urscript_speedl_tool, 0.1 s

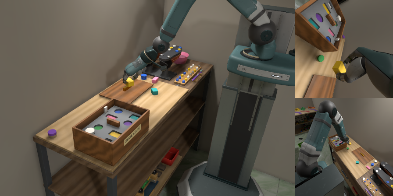R -61 590 1186, -26 86 43, -83 3 -56, 15, tips 15 25 124, 15 67 125, 7 45 63. Base. Camera 774, 2 50 87, 100 -4 0

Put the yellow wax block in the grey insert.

speedl(in_tool([0.073, 0.076, -0.051, -0.09, -0.01, -0.16]), a=5)
rq_move(254)
set_thumb([0.000, 0.000, 0.000])
set_index([0.000, 0.000, 0.000])
set_middle([0.000, 0.000, 0.000])
set_base([0.000, 0.000, 0.00])
